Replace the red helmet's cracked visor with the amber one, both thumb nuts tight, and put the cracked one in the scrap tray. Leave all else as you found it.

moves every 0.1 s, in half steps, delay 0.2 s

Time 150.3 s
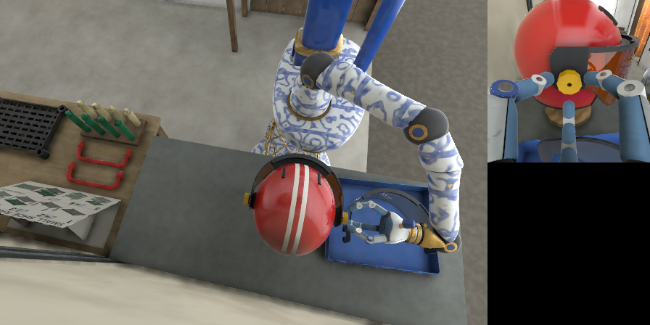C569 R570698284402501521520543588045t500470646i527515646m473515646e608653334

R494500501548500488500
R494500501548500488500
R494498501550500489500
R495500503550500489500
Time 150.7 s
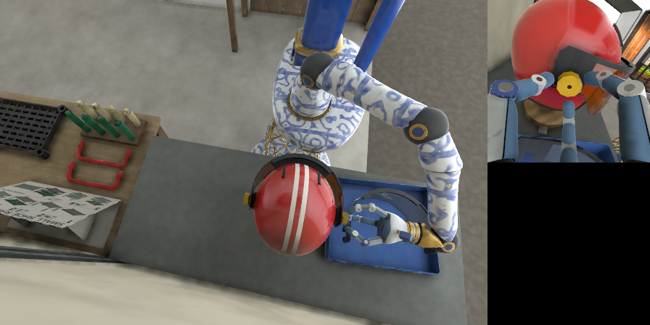C569 R569698284402500522521508597045t500470646i527515646m473515646e607652333

R495500503548500488500
R494500501548500488500
R496498500546500489500
R496500502540500491500
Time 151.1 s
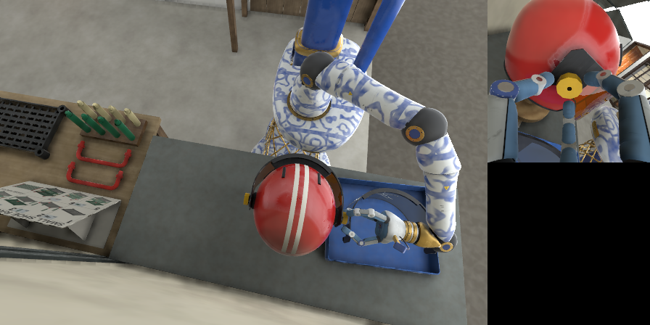C569 R567698284402500522521471593045t500470646i527515646m473515646e604650332

R496500502524500495500
R498500501
hold
hold
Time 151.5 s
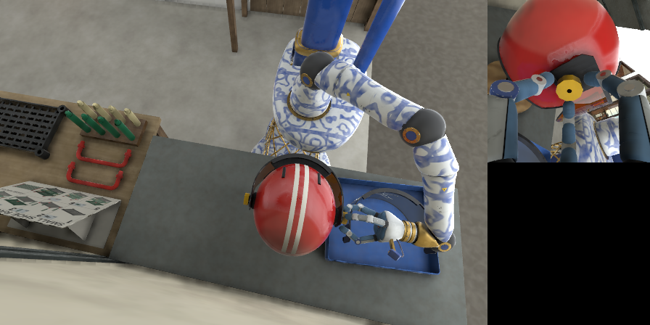C569 R567698284402500522518449584045t500470646i527515646m473515646e603649331

R498500501496500502500t500505500i496498500m504497500
R497500504494500501500t500510500i491495500m509495500
R497498504490500503500t500510500i491495500m510494500
R498498501486500503500t500507498i491495497m509495497
R498500501478500504500t500516492i480489489m521488488
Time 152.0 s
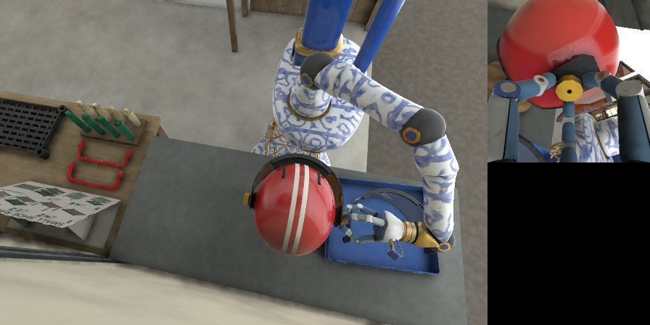C569 R566698285402500522519452586032t500477647i521512647m479512647e603649331

R498498501464500509500t500526484i469482477m532481476
R500498500433500517500t500528483i467481475m533480474e520510513
R500500500404500522500i468481476
R501500502392500524500
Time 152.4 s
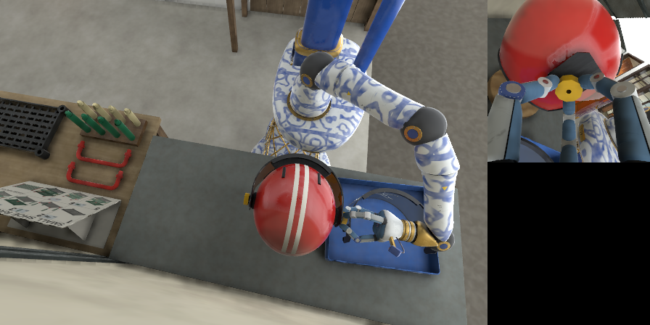C569 R566698285402500522521472594028t500479645i518512645m481512646e605650333

R501498502390500525500m531479476
R501500502388500526500
R501500502389500527500e528522522
R501500502389500527500
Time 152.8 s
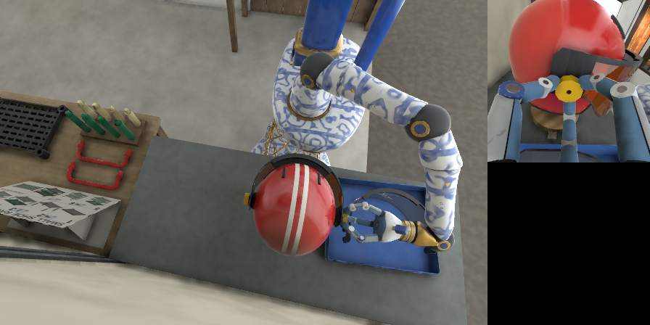C569 R566698285402501521519550585027t500479645i518512645m482512645e610652336

R501500502388500526500
R501500502388500526500
R501500502388502526500i470480477e522528518
R500500500388500526500
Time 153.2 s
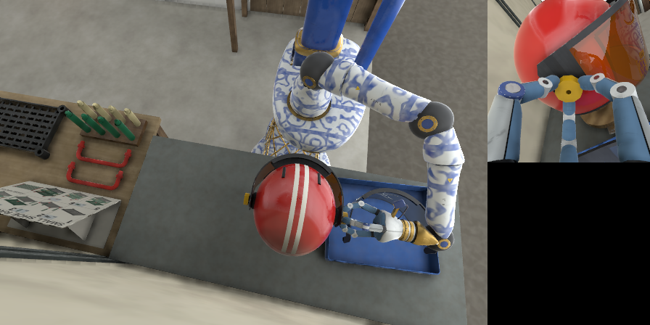C569 R566698285402500521503599511027t500478645i518512645m481511645e615656340

R501500502388500526500
R501500502388500526500e522536523
R501500502388502526500
R501500502391502527500
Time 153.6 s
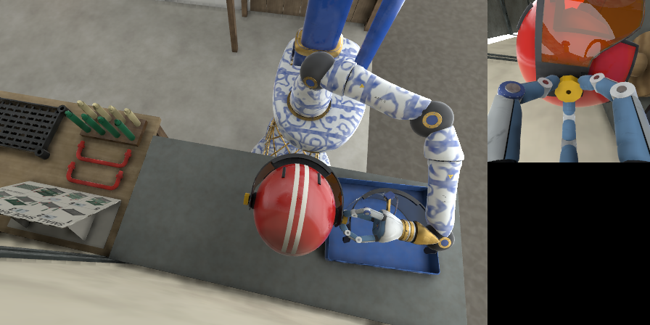C569 R566698284402500520488581443027t500478645i518511645m481511645e619663345

R499500503389500527500
R499500503388500526500
R498500501388500526500
R500502500388502526500e506556513
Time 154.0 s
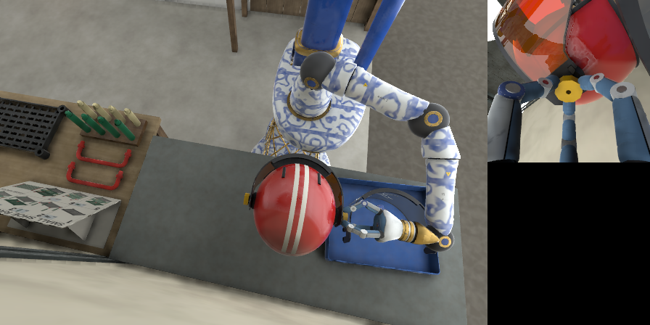C569 R566698285402500520480501402027t500479645i518512645m482512645e622671348

R500502500388502526500i470479477m531478476
R500502500389500527500
R498500501389500527500
R498502501388500526500
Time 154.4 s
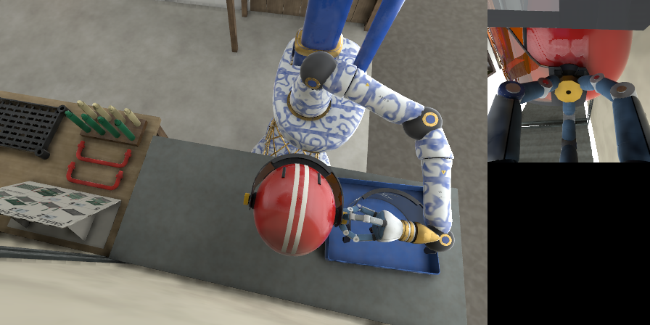C569 R566698285402500521484434427027t500478645i518511645m481511645e623681351

R498502501390500525500
R500502500390502525500e494530501
R500502500391502527500e495518498
R499502498389502527500e496504497
